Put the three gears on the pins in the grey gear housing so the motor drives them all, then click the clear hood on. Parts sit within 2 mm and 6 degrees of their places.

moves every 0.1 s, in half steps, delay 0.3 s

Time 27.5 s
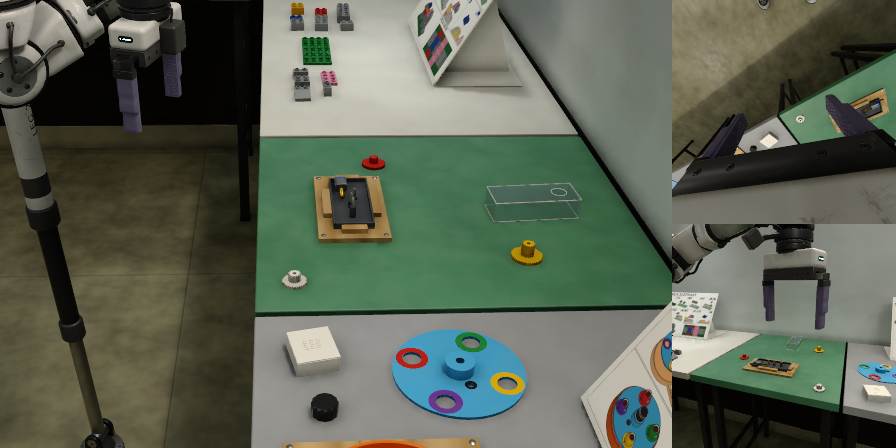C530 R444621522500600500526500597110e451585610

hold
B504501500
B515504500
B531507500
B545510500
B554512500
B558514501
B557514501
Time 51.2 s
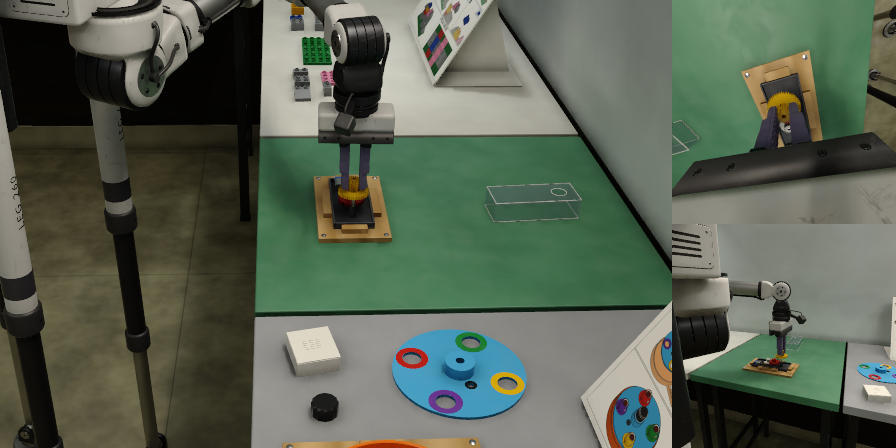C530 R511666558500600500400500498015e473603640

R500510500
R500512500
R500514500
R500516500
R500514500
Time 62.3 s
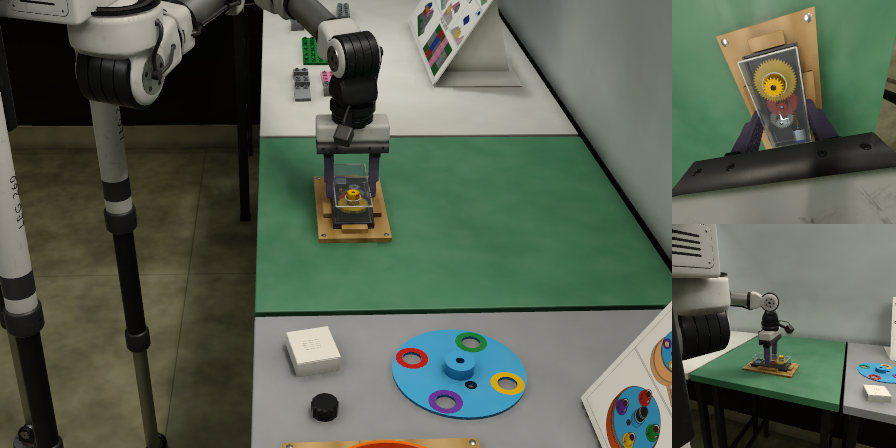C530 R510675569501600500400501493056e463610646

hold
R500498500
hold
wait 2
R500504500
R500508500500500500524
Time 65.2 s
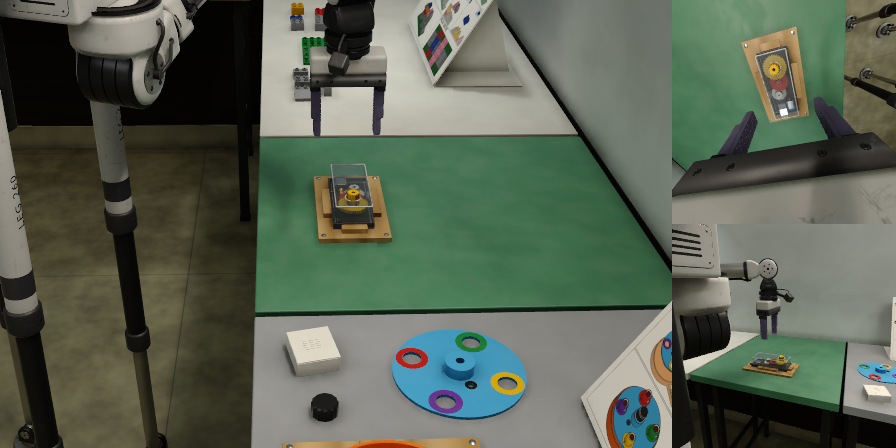C530 R508648569501600500400501493080e459597645

hold
hold
hold
hold
hold
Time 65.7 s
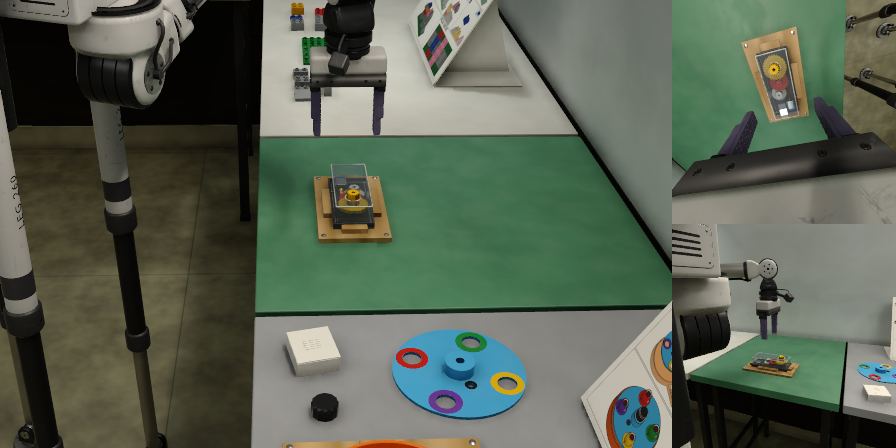C530 R508648569501600500400501493080e459597645

done
